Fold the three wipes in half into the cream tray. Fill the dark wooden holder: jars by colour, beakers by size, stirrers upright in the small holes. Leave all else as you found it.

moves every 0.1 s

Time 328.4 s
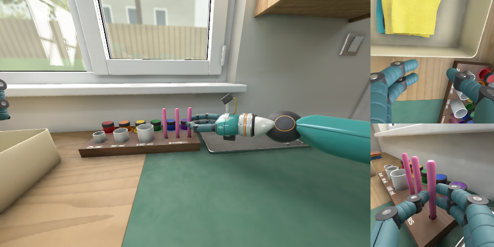C522 R507538345417518552553499585008t500487646i512513647m488511647e611523264 L418518296497598517478483596042t500530645i512471647m488471647e377446227 E488522

Rt500497500i500503500m500503500
Rt500496500i500504500m500504500
Rt500492500i500508500m500508500
Ri500506500
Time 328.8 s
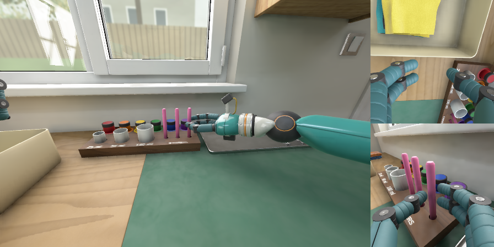C522 R507538345417518552553499585016t500483646i512517647m488516647e611523264 L418518296497598517478483596042t500530645i512471647m488471647e377446227 E488522

hold
hold
hold
hold
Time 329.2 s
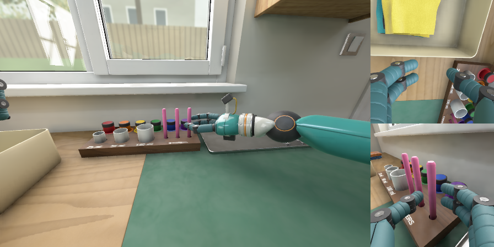C522 R507538345417518552553499585026t500478646i512521647m488521647e611523264 L418518296497598517478483596042t500530645i512471647m488471647e377446227 E488522

hold
hold
hold
R501500499
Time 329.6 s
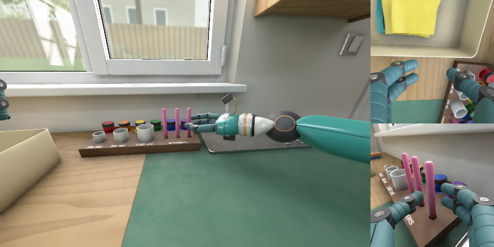C522 R507538345417518552553499585026t500478646i512521647m488521647e611523264 L418518296497598517478483596042t500530645i512471647m488471647e377446227 E488522

R503499498
R506498496
R509498494
R511498493
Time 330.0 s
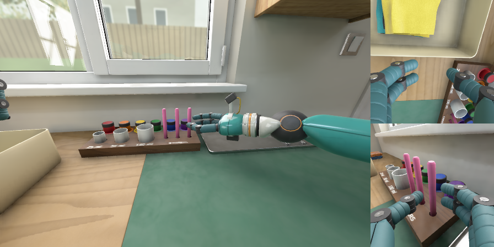C522 R510537343417518552553499585026t500478646i512521647m488521647e613522262 L418518296497598517478483596042t500530645i512471647m488471647e377446227 E488522

R512498493
R513497492
R513498492
R512497492
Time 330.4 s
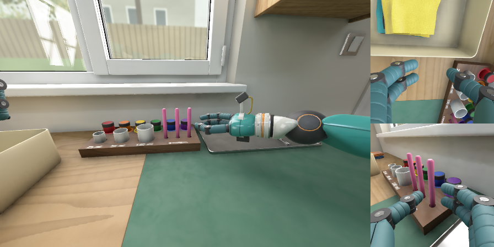C522 R515536340417518552553499585026t500478646i512521647m488521647e618520259 L418518296497598517478483596042t500530645i512471647m488471647e377446227 E488522

R512498492
R511497493
R509498494
R507498496
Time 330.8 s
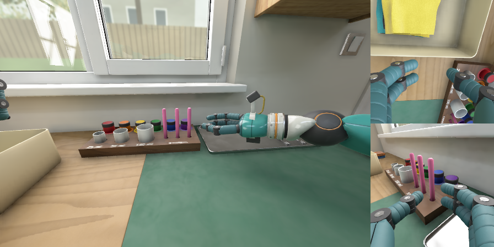C522 R520535337417518552553499585026t500478646i512521647m488521647e622519254 L418518296497598517478483596042t500530645i512471647m488471647e377446227 E488522

R504499498
R502500499
hold
hold
hold
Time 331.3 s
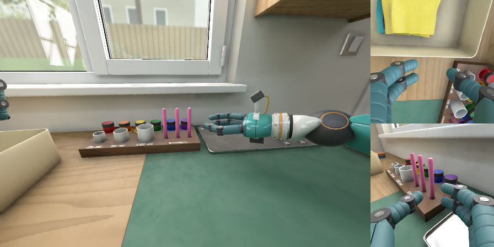C522 R521535336417518552553499585026t500478646i512521647m488521647e623519253 L418518296497598517478483596042t500530645i512471647m488471647e377446227 E488522

R501499500t500493500i500507500m500508500 L500499499t500508500i500492500m500491500
R502498499500500499500t500484500i500516500m500516500 L499498499t500517500i500483500m500483500
R505496498499501498500t500477500i500523500m500523500 L499496498t500524500i500476500m500476500
R506493497498501498500t500474499i500527499m500527499 L499494496t500524500i500472500m500473500
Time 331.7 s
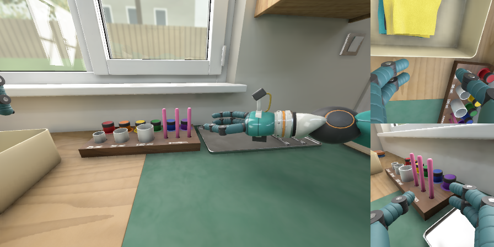C522 R523533336417520553554499584060t500461646i512537647m488537647e625515254 L418516295497598517478483596078t500548646i512453647m488453647e376446226 E488522

R508490496498501498500t500473499i500528499m500528499e509488498 L498492495t500529500i500476500m500473500
R510489495498501497500t500471499i500528499m500528499e508494493 L497490494t500520501i500481500
R513488495497502496500t500478500i500521500m500521500e509492492 L497489492i500486499m500486499
R514486495497502496500i500513500m500513500 L497488492t500506499
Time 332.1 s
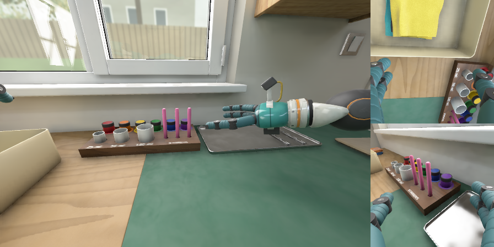C522 R528528334420526554556500583123t500429646i512569647m488569647e629511252 L417512292497598517479482596126t500572647i512429647m488429647e375444223 E488522

R514486494496502496500t500495500i500508499m500507499 L497487492t500504499
R513487494496502496500t500497500i500504500 L497488492t500503499
R513486495497502495500i500502500m500502500 L496487492
R514486495497502495500 L497487492
